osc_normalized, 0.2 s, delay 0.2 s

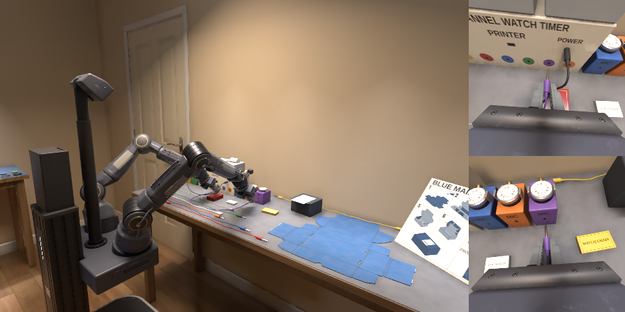R 649 -343 47, 65 0 -76, -1 -100 0, 12. L 646 -75 47, 72 0 -70, 0 -100 0, 12. Base. Camera -456 -1138 560, 75 63 -20, 64 -77 1

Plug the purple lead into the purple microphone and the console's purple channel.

[0.052, 0.005, 0.000, 0.001, 0.001, 0.014, 1.00, 0.042, -0.003, 0.001, 0.000, -0.012, 0.000, 1.00, 0.000, 0.000, 0.000]
